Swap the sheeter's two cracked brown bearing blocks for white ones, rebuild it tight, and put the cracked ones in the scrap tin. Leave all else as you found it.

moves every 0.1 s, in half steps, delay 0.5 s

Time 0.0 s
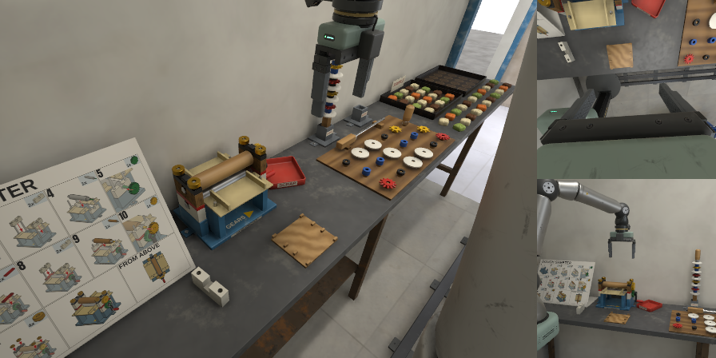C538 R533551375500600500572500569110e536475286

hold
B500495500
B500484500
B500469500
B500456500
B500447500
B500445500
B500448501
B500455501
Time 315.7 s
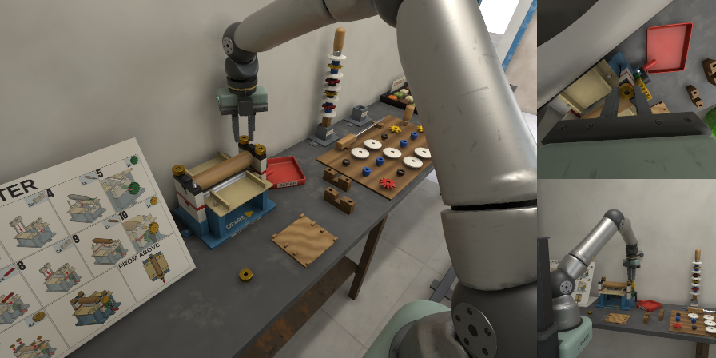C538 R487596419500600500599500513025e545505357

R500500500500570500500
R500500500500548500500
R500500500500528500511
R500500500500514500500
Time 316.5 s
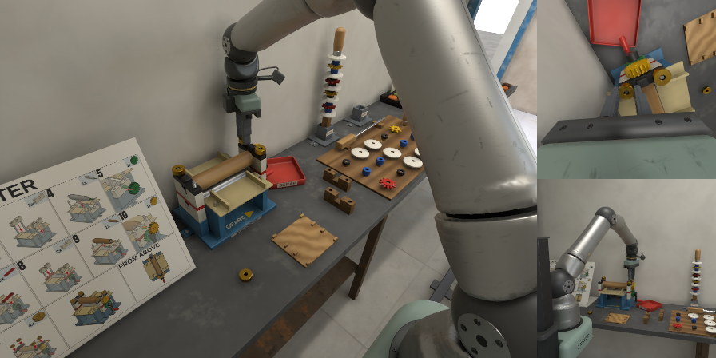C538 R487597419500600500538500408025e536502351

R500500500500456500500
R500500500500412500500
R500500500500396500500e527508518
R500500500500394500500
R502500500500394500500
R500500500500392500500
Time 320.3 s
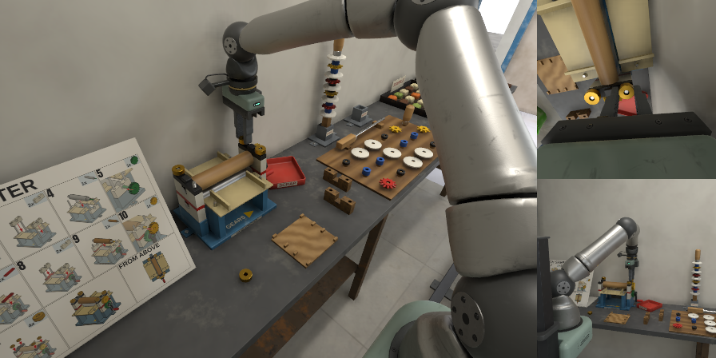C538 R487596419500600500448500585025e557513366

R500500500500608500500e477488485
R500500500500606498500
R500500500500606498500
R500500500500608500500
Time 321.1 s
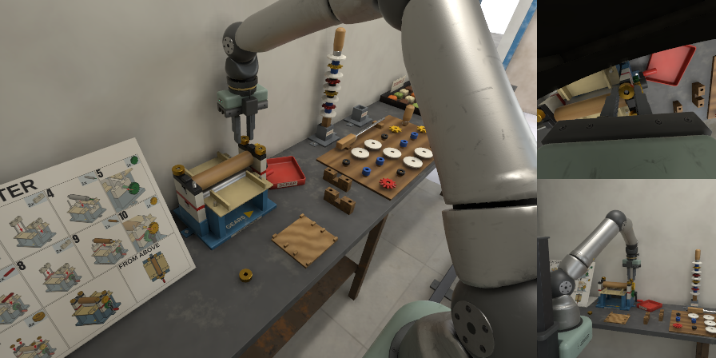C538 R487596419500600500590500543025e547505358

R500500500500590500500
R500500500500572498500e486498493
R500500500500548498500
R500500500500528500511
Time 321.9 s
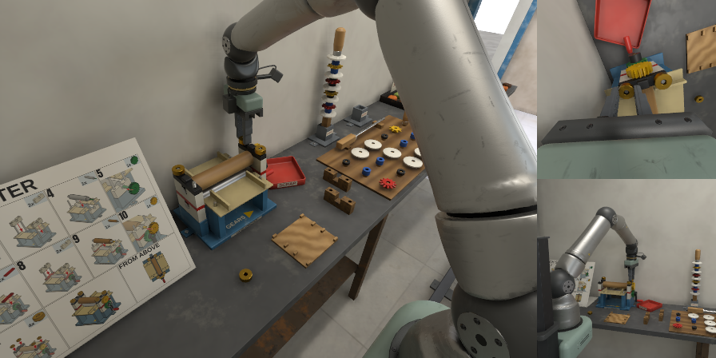C538 R487597419500600500547500412025e536502352

hold
R500500500500456500500
R500500500500410500500
R502502500500396500500
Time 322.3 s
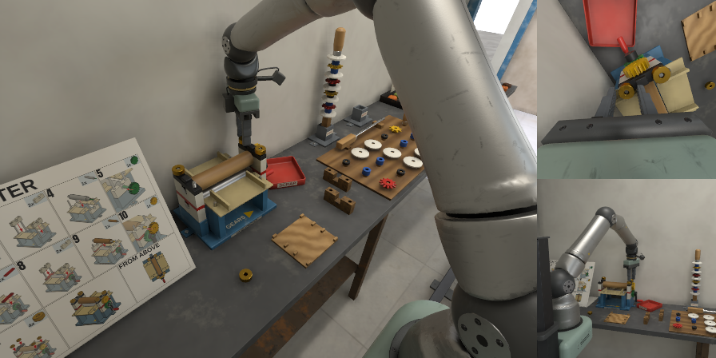C538 R487597419500600500535500406036e536502351

R500502500500394500500
R500500500500394500500e529510518
R500500500498394500500
R500500500498392500500
R500500500500392500500
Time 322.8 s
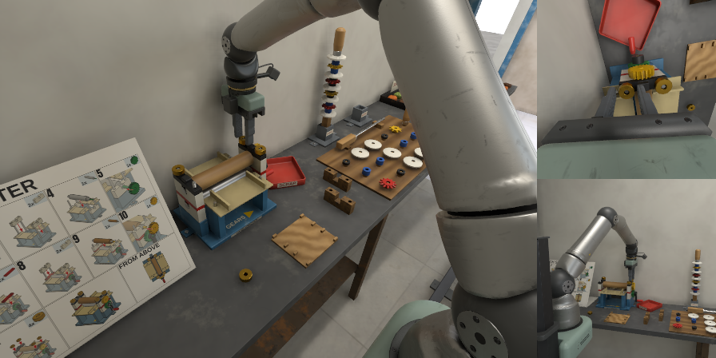C538 R487596419500600500572500430036e538502352

R502500500500394500500e527512518
R500500500500394500500
R500500500500392500500
R500500498500392500500
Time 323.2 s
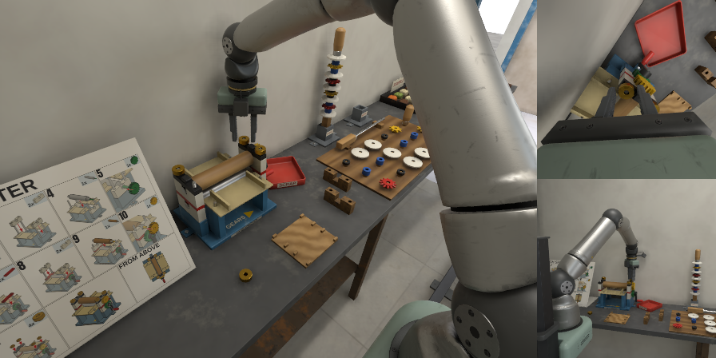C538 R487597419500600500600500505036e543504356

R500500500500394500500e525520519
R500502500500394500500
R500502502500392500500
R498500500500392500500
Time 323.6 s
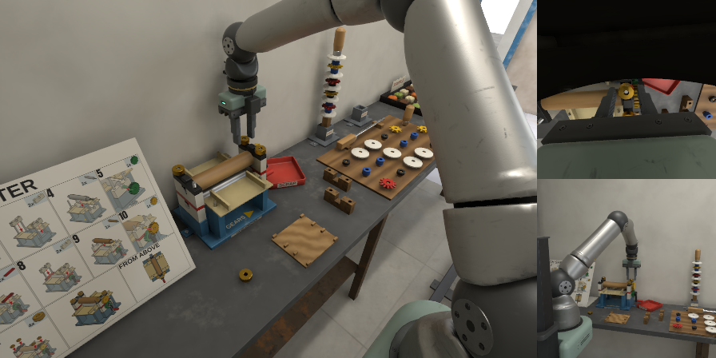C538 R487597419500600500563500577036e549507360

R500500500500394500500e523522517
R500500500500396500500
R500500500500404500500
R498500500500420500500
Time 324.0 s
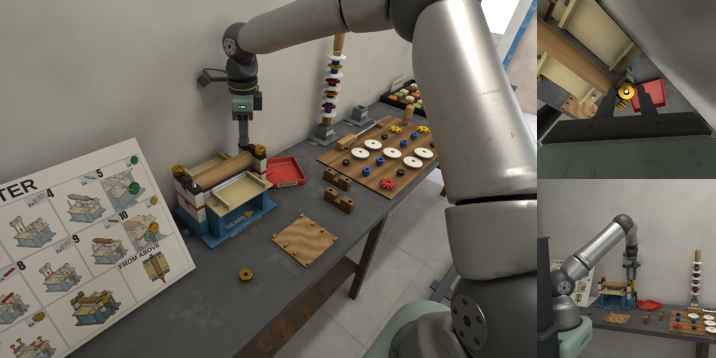C538 R488597419500600500486500599036e554510364

R500500500500454500500
hold
R500500498500498500500
R500500500500500500464
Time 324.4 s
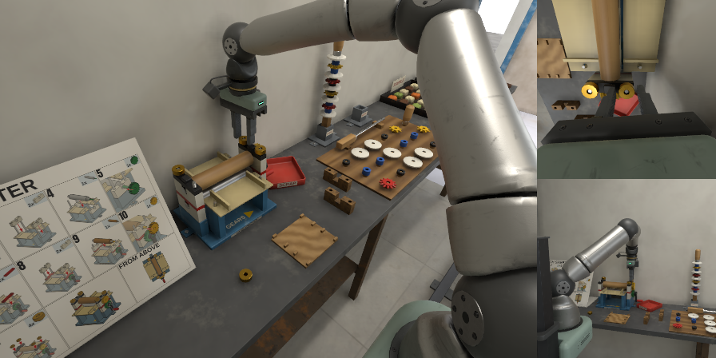C538 R487597419500600500418500558036e558515367

R500500500
hold
hold
R500500500500508500500
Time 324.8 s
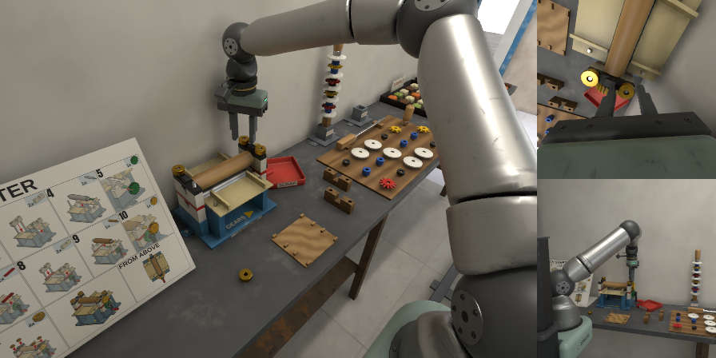C538 R487597419500600500405500531036e560517369

R500500500500544500500e496496498
R500500500500582500500
R500500500500600500500
R500500500500606500500
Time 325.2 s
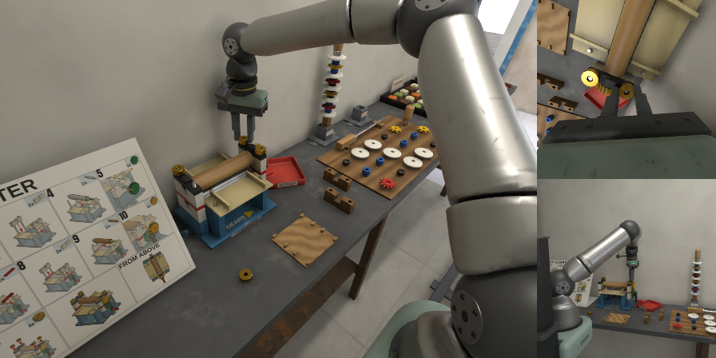C538 R487597419500600500405500531025e560517368

R500500500500608500500e481482485
R500500500500608500500
R500500500500608500500
R500500500500608500500
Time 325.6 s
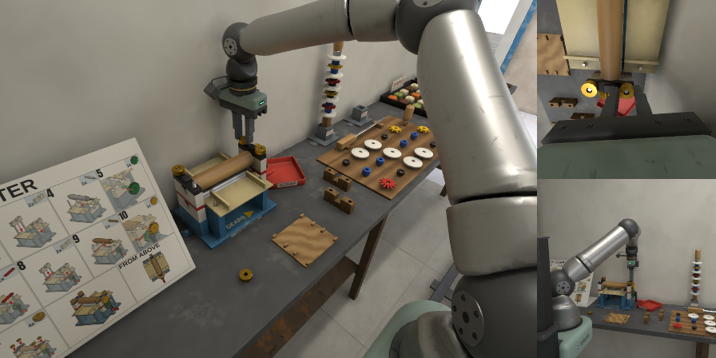C538 R488597419500600500427500568025e559515367

R500500500500606500500e479484485
R500500500500606500500
R500500500500608500500
R500500500500608500500
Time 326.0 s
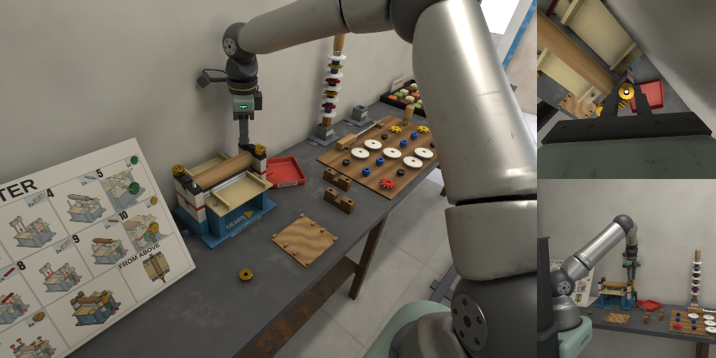C538 R488597419500600500501500600025e554511364

R500500500500608500500e479490487
R500500500500606500500
R500500500500606500500
R500500500500608500500
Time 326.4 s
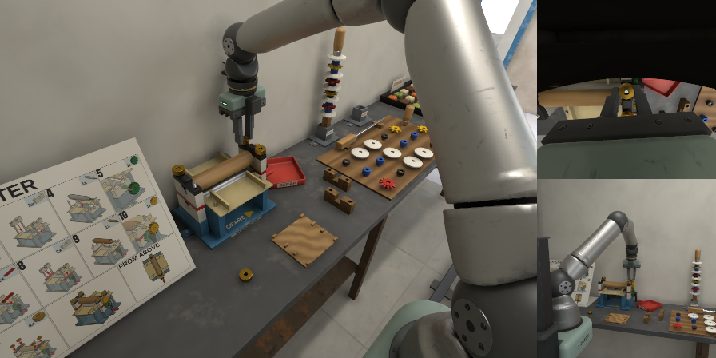C538 R487597418500600500575500567025e549507360

R500500500500608500500
R500500500500606498500e479496489
R500500500500598500500
R500500500500584500500
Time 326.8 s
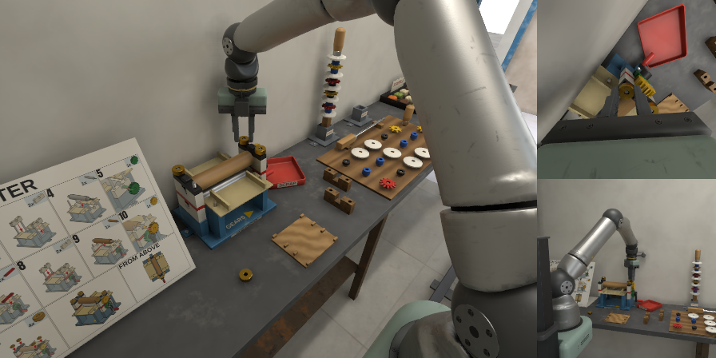C538 R487597418500600500599500490025e544504356

R500500500500552500500
R500500500500520500500
hold
hold
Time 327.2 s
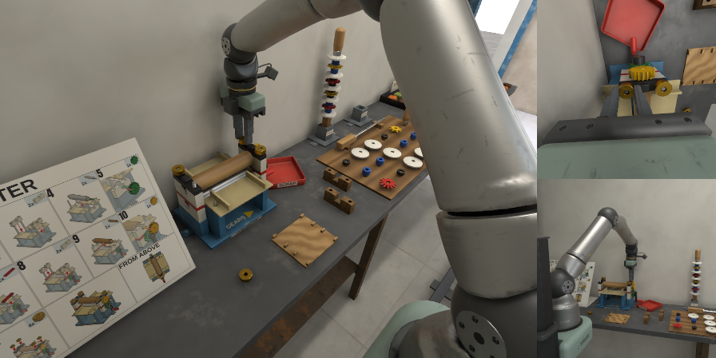C538 R487597418500600500563500422026e538502353

R502500500500502500510
hold
R500500500
hold
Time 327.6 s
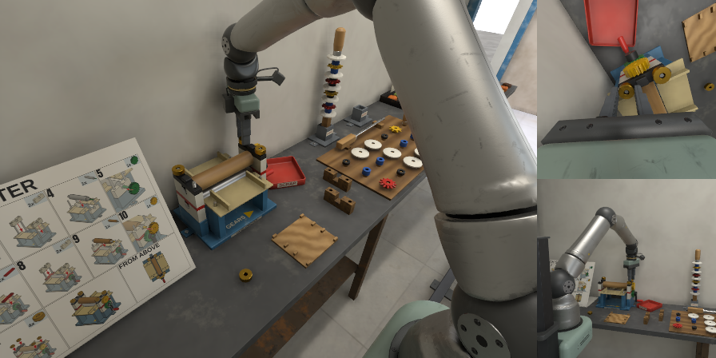C538 R487597418500600500536500407027e536502351

hold
hold
R500496500
R500490500
R500482500
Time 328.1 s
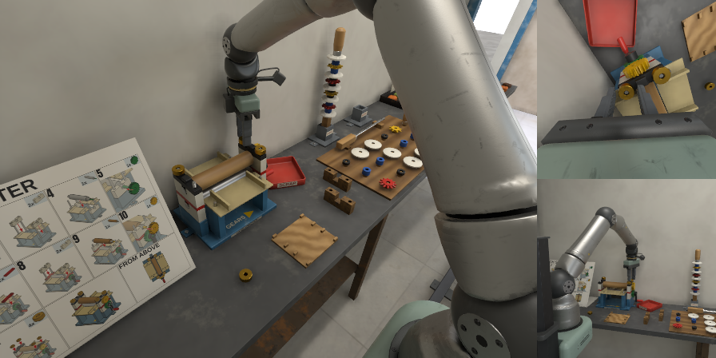C538 R488597419500600500535500406037e536502351

R500476496500496500507
R499472478500480500500
R501474454500464500500
R504490424500448500500
R505512400500434500500
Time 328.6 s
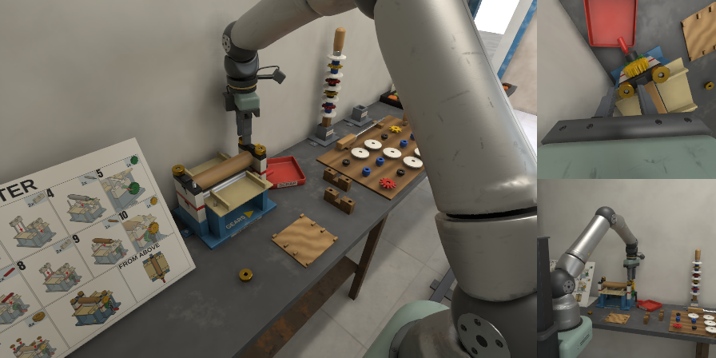C538 R488595419500600500535500406037e536501350

R506526388500430500500
R504536384500430500500e524468459
R504542386498430500500e520476467
R506548386498430498500e512480473
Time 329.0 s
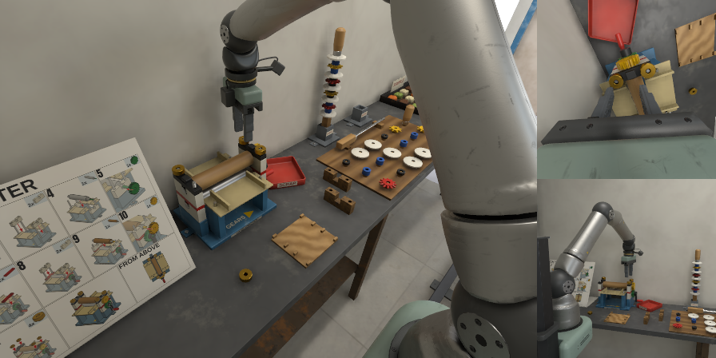C538 R488590408500600500558500419044e540494344

R506552388500430498500
R504556392500430500500
R504560396498430500500
R505562406498430500500
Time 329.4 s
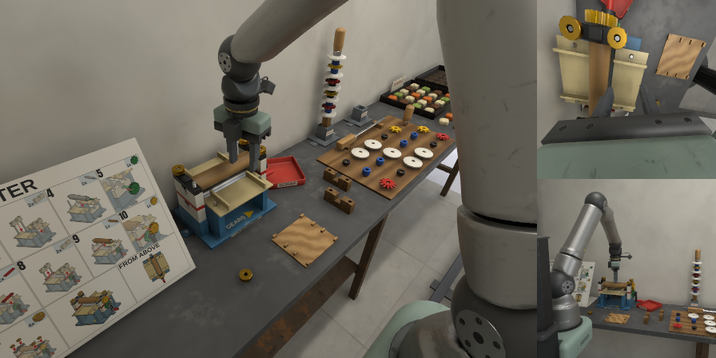C538 R489598383500600500592501461044e545486334

R502558424498430500500
R501552446500432500500
R502542468500442500500e486520527
R501528484498456500500
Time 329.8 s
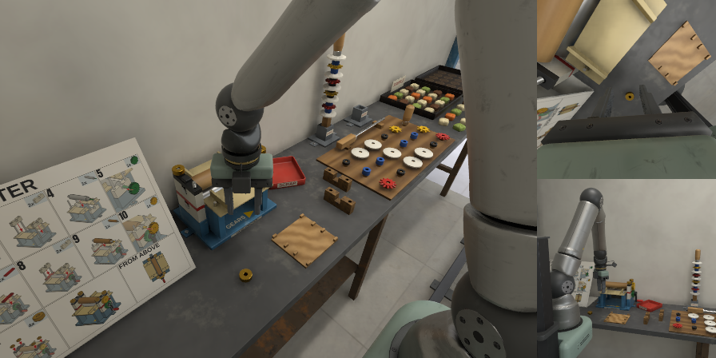C538 R491609361500600501600500509044e545484331

R500514496498476500500
hold
R500500500
hold
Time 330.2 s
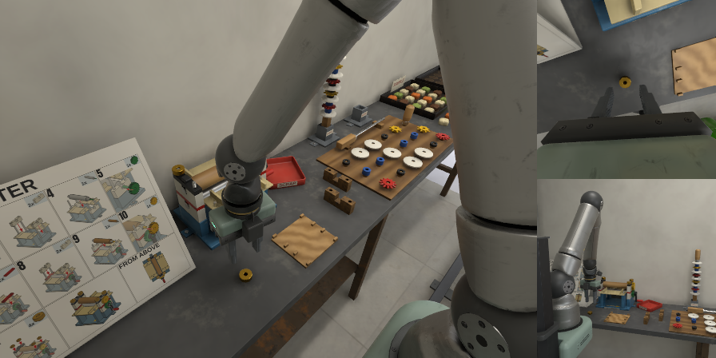C538 R492621346500600501581500558044e540486333

R500502500
R500510500
R500522500
R500538500
R500550500
R500544500
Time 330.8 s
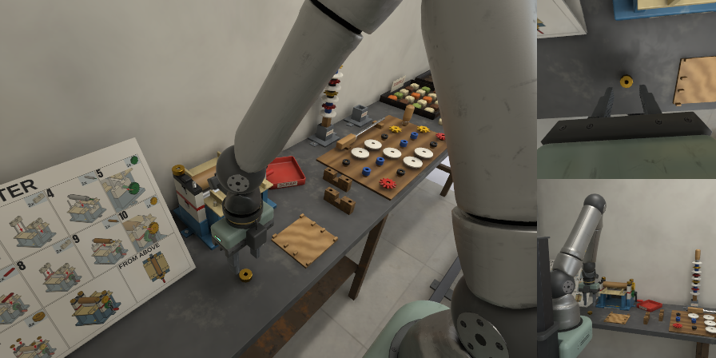C538 R492624345500600500571500570044e539489337

R500530500
R500520500
R500512500
hold
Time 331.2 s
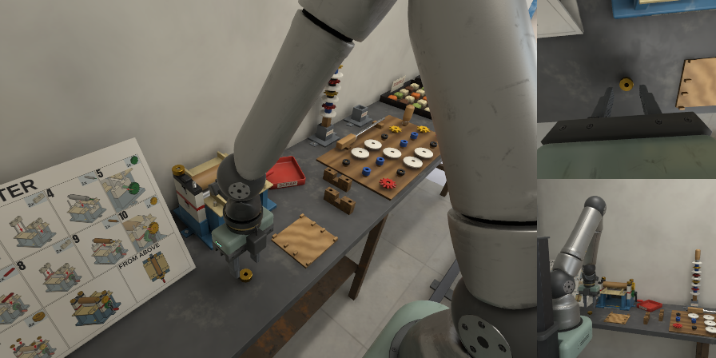C538 R492629345500600500571500570044e536492339

hold
R500500500502500500460
R500500500502500500460
R500500498500500500462
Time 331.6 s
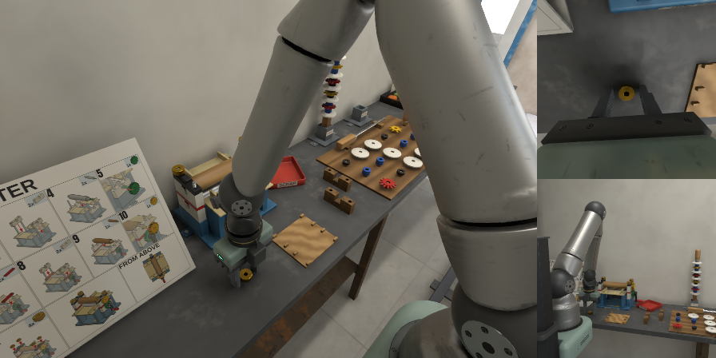C538 R492637345500600500571500570044e529496341

R502500500
hold
hold
hold
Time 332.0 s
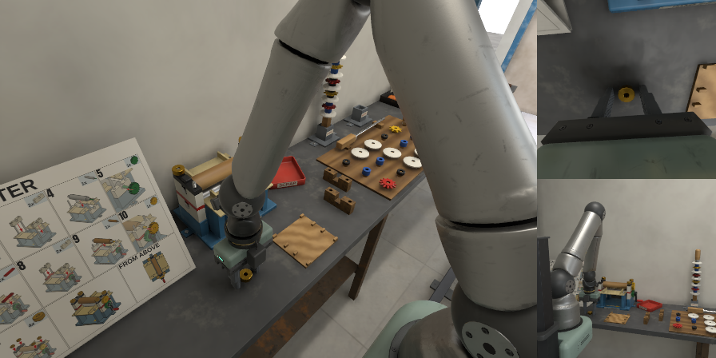C538 R492637345500600500571500570038e528496340

hold
R500490500
R500478500
R498460502500494500500
R496442504500486500500
R491422510500478500500
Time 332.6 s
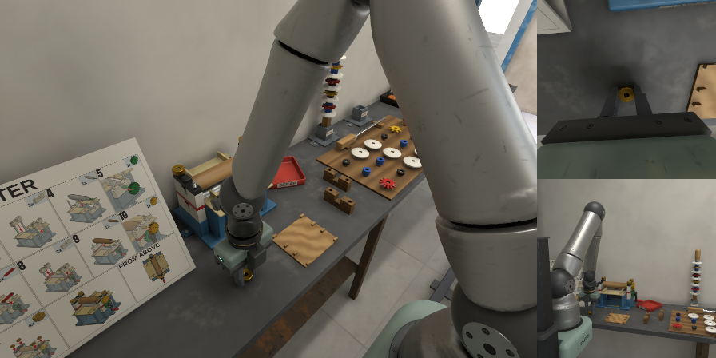C538 R492637345500600500571500570025e528496340

R483406517500474500500
R472398531498472500500e561476483
R460398544498472500500e546488495
R447410559500472500500e521502511
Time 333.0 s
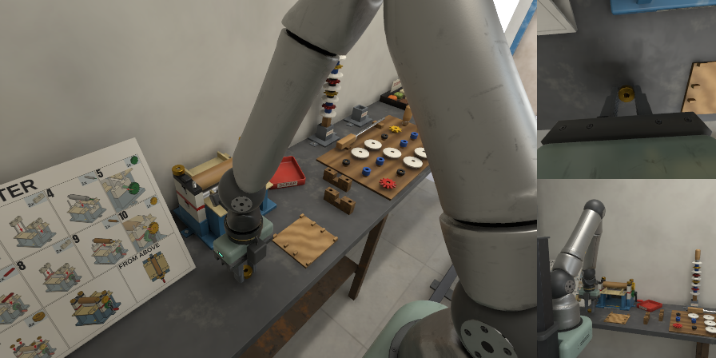C538 R492632345500600500570500571025e533493339

R436424571500472500500
R430442576500474500500
R430460574500474500500
R440476565500476500500
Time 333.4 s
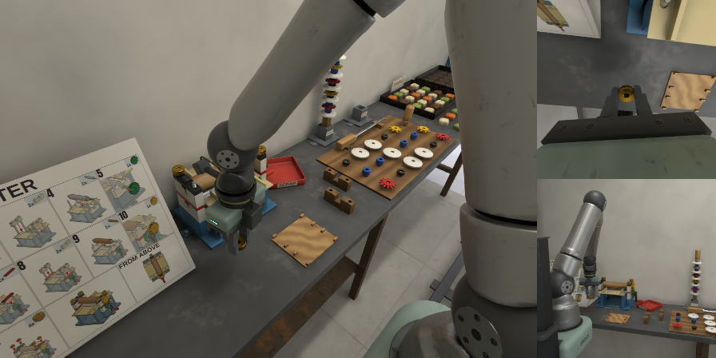C538 R488612349500600500555500583025e546486334

R455490552502482502500
R474506529
R492518508500498500500
R500514500
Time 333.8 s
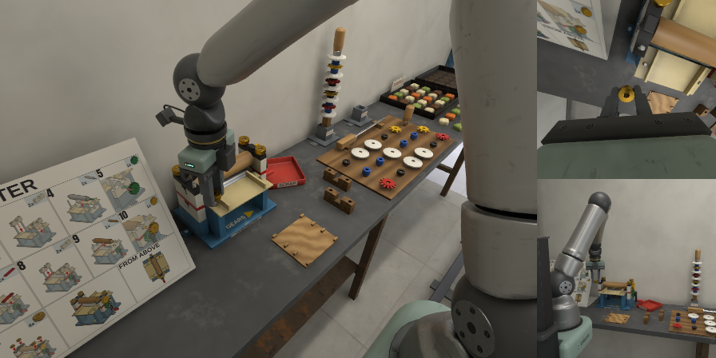C538 R472593366500600500534500594025e546491342

hold
hold
hold
R500504500
